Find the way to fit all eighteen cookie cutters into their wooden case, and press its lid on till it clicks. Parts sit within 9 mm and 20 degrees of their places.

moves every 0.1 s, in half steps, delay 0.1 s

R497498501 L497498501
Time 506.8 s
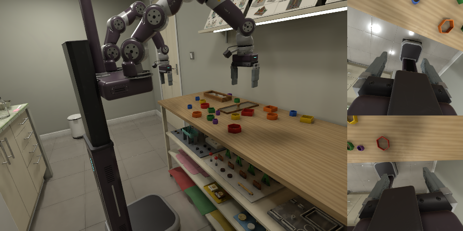C520 R572549463500600500555500416094e517450468 L481564596500600501554500416094e450447578

B500501498
B500503494
B499505488
R496496501 L496500501 B499508481
B498511474
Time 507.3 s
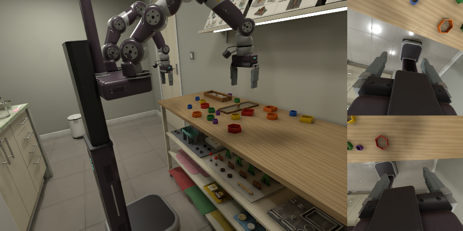C520 R570549460500600500552500415094e515450466 L482564595500600501551500414094e451447578

B498514468
B498516463
B498519456
B497521450
B497524445
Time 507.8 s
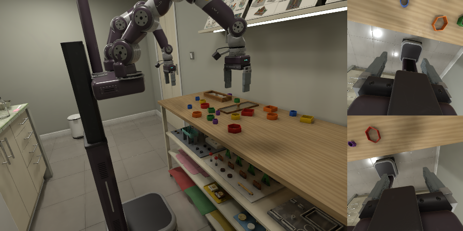C520 R556549445500600500539500408094e503450460 L489564592500600500539500408094e456447580

B497526440
B497528436
B497530431
B497532427
B497533423
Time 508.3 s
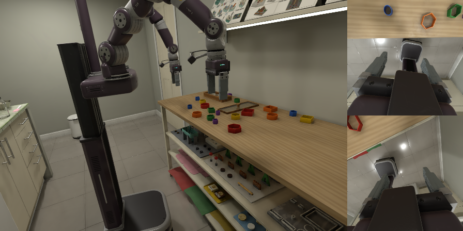C520 R530549426500600500517500401094e481450453 L499564585500600501516500401094e464447581

B497534420
B497536417
B497537416
B497538414
B497538412
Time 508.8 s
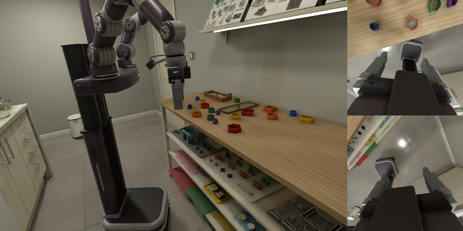C520 R492549412500600500487500401094e453450452 L509564573500600500486501401094e475447579

B497538410
B497539410
B497539410
B497539411
B497538412
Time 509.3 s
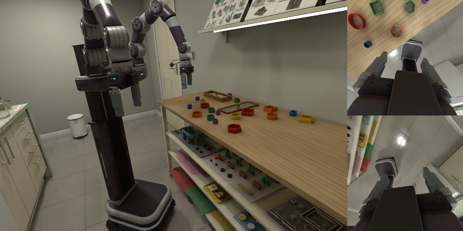C520 R448549411500600500456500410094e424450461 L516564557500600500455501411094e485447574

B496537413
B497536416
B497536418
B497535421
B497533424
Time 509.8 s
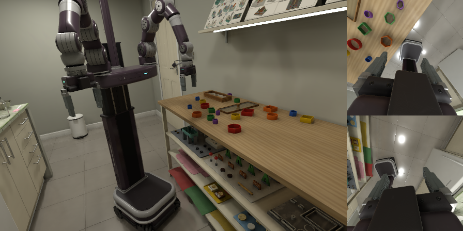C520 R405549423500600500429500429094e400450477 L517564540500600500429500430094e492447567

B497531427
B497529432
B497528436
B497526441
B497523446
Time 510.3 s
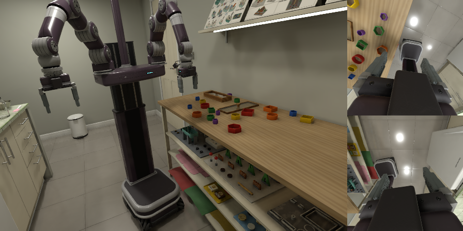C520 R380549439500600500416500446094e386450494 L514564529501600500415500447094e497447560

B498520452
B498518458
B498516464
B498513470
B499510476
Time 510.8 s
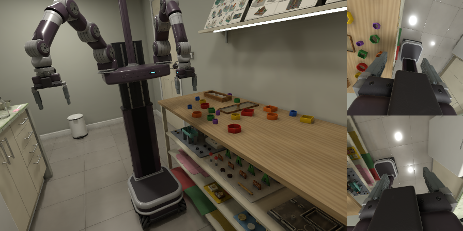C520 R365549453500600500408500460094e379450506 L511564521500600500408500461094e498447555

B499507482
B499505489
hold
hold
hold
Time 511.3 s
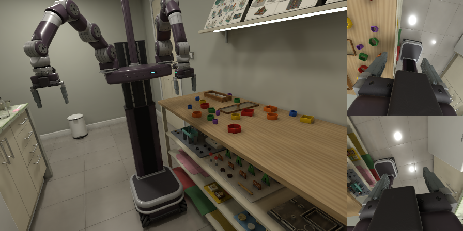C520 R362549456500600500407500462094e378450509 L511564520500600500407500463094e499447554

R499502502 L499502502
R501512503e500516500 L501514503e501516498
R501528504e500532500 L501530503e500532500
R501542503e501544498 L501544504e500546500
R501552503e499548496 L501552503e502550494
